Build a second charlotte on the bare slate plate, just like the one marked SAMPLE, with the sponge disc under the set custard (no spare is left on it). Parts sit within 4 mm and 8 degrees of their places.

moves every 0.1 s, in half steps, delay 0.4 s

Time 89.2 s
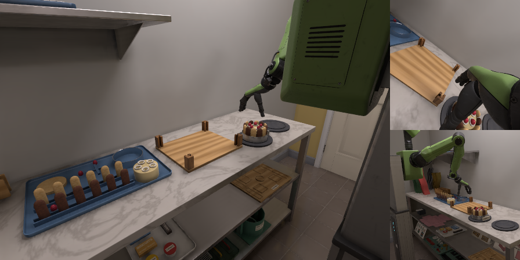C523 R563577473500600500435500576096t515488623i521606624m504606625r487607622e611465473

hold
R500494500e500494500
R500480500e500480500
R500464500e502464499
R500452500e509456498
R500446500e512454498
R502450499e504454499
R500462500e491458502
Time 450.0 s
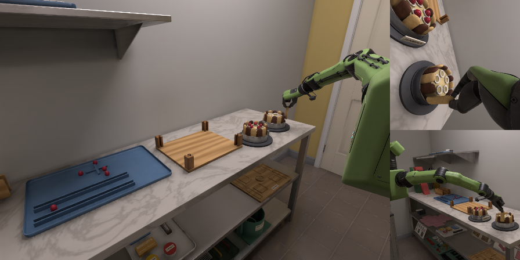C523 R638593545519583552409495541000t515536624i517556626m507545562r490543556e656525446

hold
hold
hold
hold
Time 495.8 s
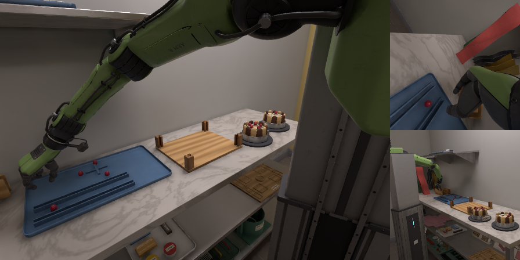C523 R376599378471593525434499425018t515523625i515570626m506543574r490541566e460509379

R503496500500500497500
hold
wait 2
R500504500
R500514500e500516500
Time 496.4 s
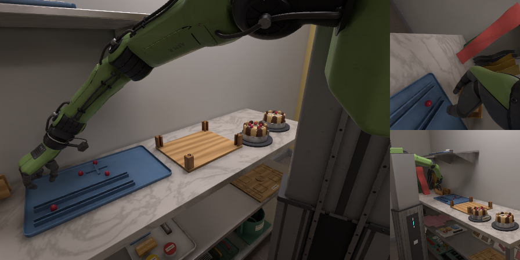C523 R376599379472593525434500425018t515523625i515570626m506543574r490541566e460509379

R500530500e500532500
R500544500e503546500
R500556500e504554502
R498558501e507558502
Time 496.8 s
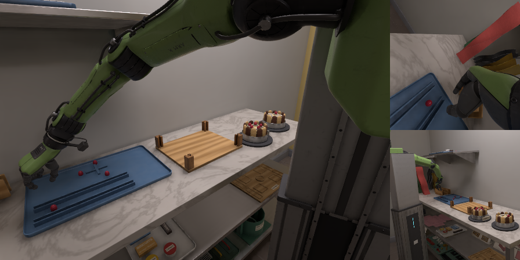C523 R376600379472593525434500425018t515523625i515570626m506543574r490541566e460509379

R497552500e504552502
R497548500e501548502
R497546500e500544500
R497544500e500544500
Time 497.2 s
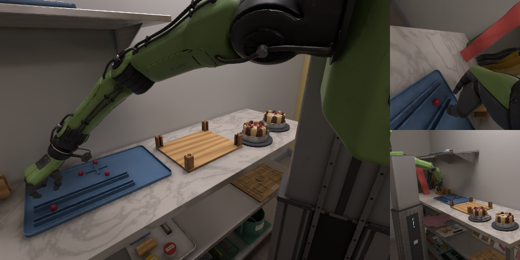C523 R377610379472593525434500425018t515523625i515570626m506543574r490541566e461518379

R497536500e496538498
R497522500e496524498
hold
hold
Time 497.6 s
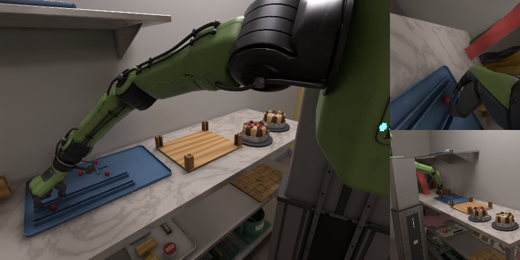C523 R377620379471593525434500425018t515523625i515570626m506543574r490541566e461528379

hold
hold
hold
Rt500507500i500493500
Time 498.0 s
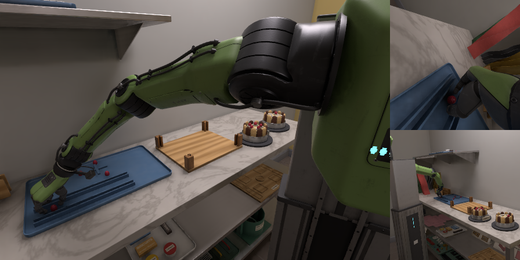C523 R376624379472593525434500425018t515523625i515570626m506543574r490541566e460534379

hold
Rt500507500i500492500
Rt500506499i501492499
Rt500505500i501492500
Rt500502500i501497500
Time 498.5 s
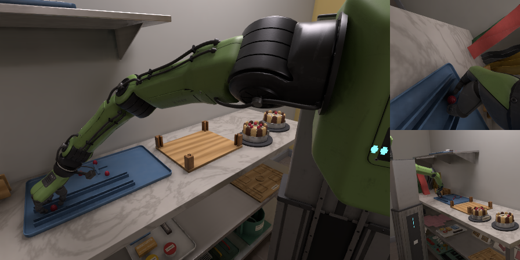C523 R376624379472593525434500425014t515526625i515567626m506543574r490541566e460533379

Rt500504499i500495498m500500499r500500499
Rt501506498i501494497m500500497r500500497
Rt501509498i501492498
Ri501492498m500500497r500500497
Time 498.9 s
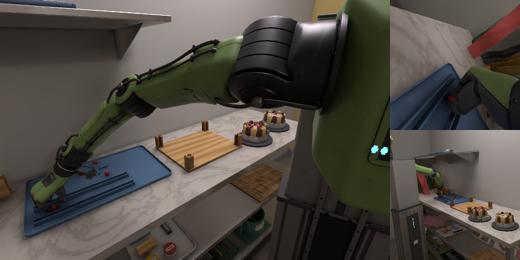C523 R376624379472593525434500425006t515531625i516560627m506543574r490541566e460533379

Rm500500497r500500497
Rm500500497
Rm500500497r500501497
R500498500
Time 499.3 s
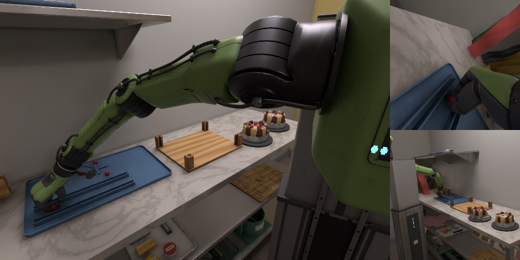C523 R376624379472593525434500425005t515532625i516559626m506544572r490541563e460533379

R501486502e501488502
R500470500e501472502
R502456499m500500498e499458498
R503446498e496450498
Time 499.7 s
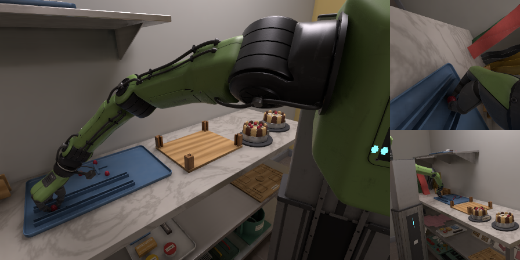C523 R376624379472593525434500425005t515532625i516559626m506544568r490541560e460533379

R503444500e496448498
R503448500e499452498
R503454500e500456500
R504452499e500454500
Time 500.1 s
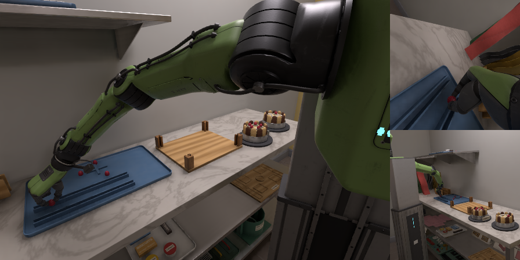C523 R376617379473593525434500425005t515532625i516559626m506544567r490542559e460528379

R504452499e500454500
R503458498e503460500
R504472499e505472503
hold
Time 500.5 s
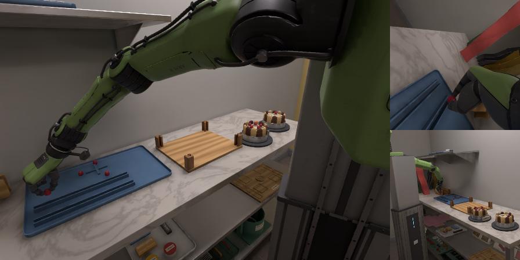C523 R376606379473593525434501425005t515532625i516559626m506544566r490542559e460517379

hold
hold
hold
hold
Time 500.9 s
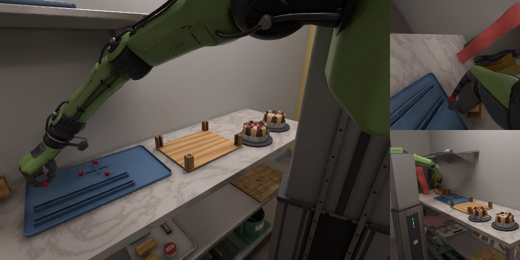C523 R377599379472593525434500425005t515532625i516559626m506544566r490542559e460509379

R500498500 B499500499
B496500494
B490500486
B483500476
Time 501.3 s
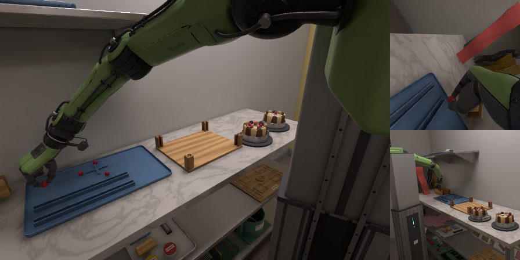C523 R376599379472593525434500425005t515532625i516559626m506544566r490542559e460508379

R502500506 B477501467
B471501458
R504498505 B465502451
B459502445
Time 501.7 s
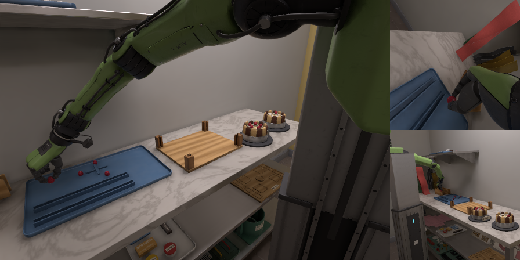C523 R379599386473593526432501427005t515532625i516559626m506544566r490542559e462508383

R504498505 B455502438
B452503432
B448504425
B445504423
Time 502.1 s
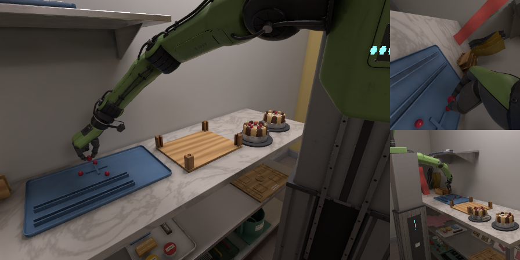C523 R397599423477593529423501436005t515532625i516559626m506544566r490542559e476509405

B443504422
B442504419
R503498498 B441505417
B442505418
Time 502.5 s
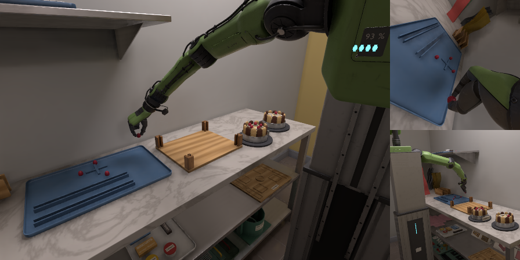C523 R434599475483593533411501454005t515532625i516559626m506544566r490542559e507509439

B443505420
B444504423
B446504426
R498496497 B450504431
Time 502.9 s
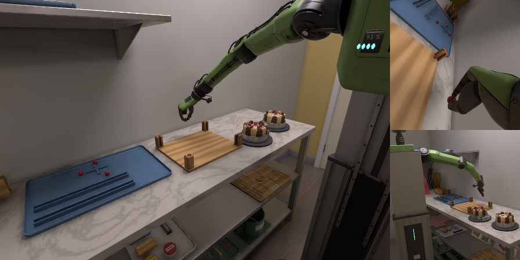C523 R490599524492593536403500477005t515532625i516559626m506544566r490542559e552509471

B454503435
B458503443
B463503449
R496498495 B468502456
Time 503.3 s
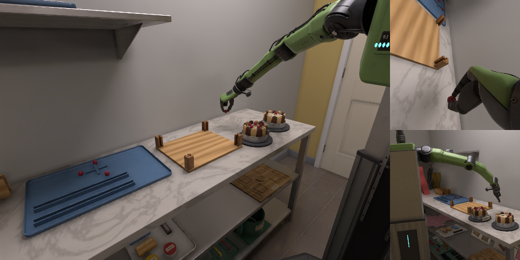C523 R553599555500593537400500500005t515532625i516559626m506544566r490542559e601509490

B475502466
R493500498 B480501474
B487501482
R492500499 B493501490
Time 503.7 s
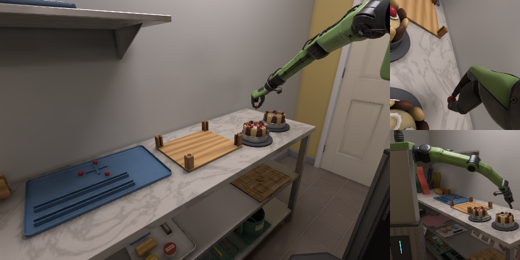C523 R603599570506593536401500517005t515532625i516559626m506544566r490542559e642509497

hold
hold
hold
hold
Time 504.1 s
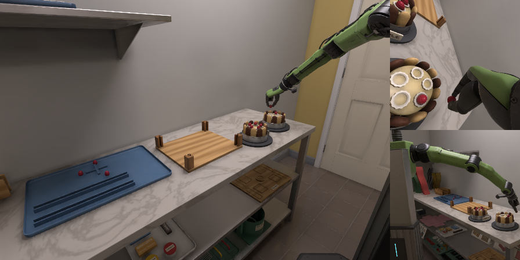C523 R624599572509593536403500524005t515532625i516559626m506544566r490542559e661509498

hold
hold
hold
hold
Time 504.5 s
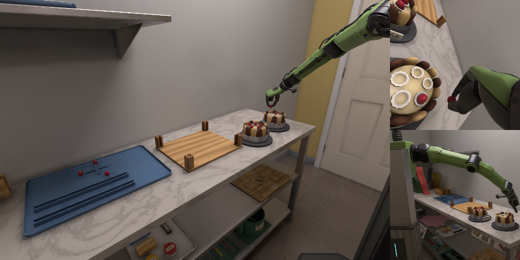C523 R623599572509593536403500524005t515532625i516559626m506544566r490542559e662508498

R496494495499490498500
R493486491499478498500
R490480485498464497500
R490474478496454498500
